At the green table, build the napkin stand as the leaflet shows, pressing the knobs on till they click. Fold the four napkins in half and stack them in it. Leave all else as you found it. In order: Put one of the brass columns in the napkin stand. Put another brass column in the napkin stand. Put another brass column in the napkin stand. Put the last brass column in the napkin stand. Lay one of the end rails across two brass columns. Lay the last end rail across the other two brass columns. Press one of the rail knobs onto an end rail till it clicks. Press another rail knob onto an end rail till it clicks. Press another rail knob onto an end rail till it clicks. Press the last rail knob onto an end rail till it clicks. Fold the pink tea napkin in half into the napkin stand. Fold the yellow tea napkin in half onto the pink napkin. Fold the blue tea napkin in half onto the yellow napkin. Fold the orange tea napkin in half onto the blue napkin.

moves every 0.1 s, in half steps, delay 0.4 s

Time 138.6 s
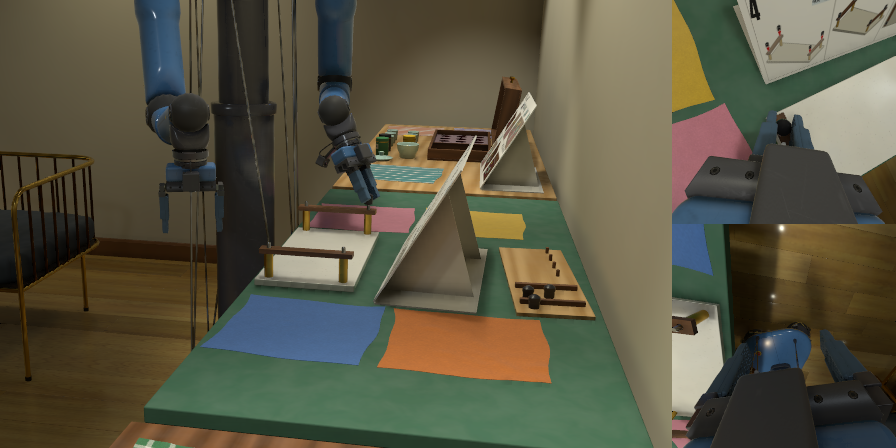C515 R434603642500600500401500483094e409556717 L526604719539584461429500429021e504546821

L500506500501502497500
L500506500
L500506500500500500500
L501506502
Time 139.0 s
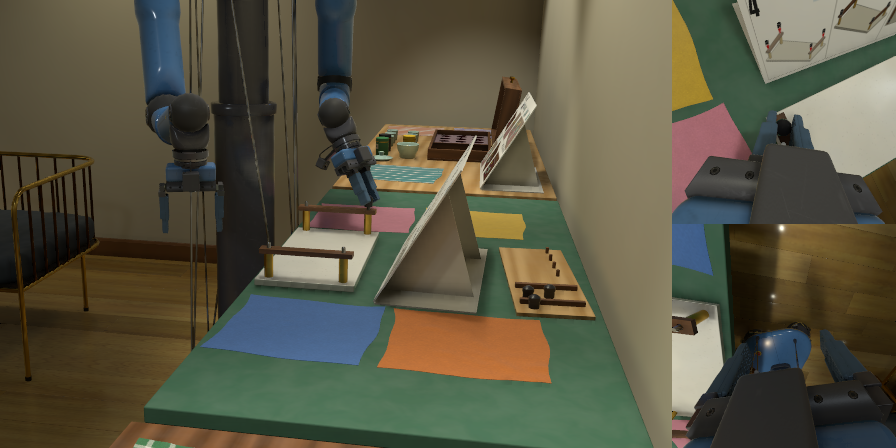C515 R434603642500600500401500483094e409556717 L527606719539584461429500429021e504546821

L501506502
L501508502
L500500500500500500500
hold
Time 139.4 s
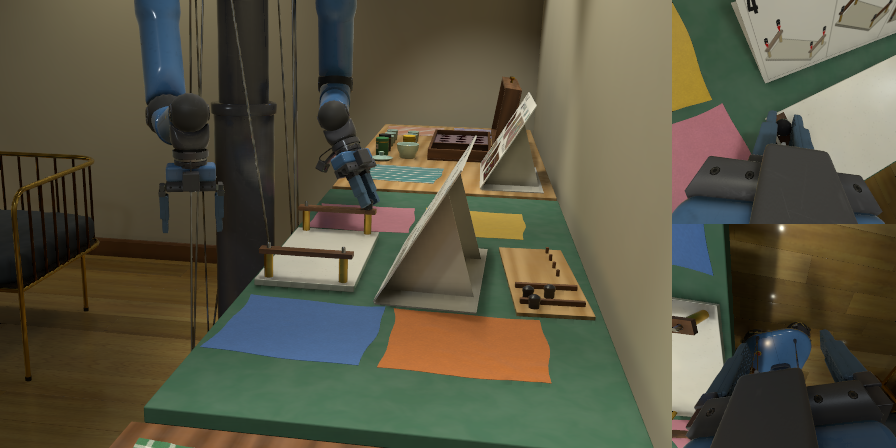C515 R434603642500600500401500483094e409556717 L527607719539583461429501430021e504546820

hold
hold
hold
hold
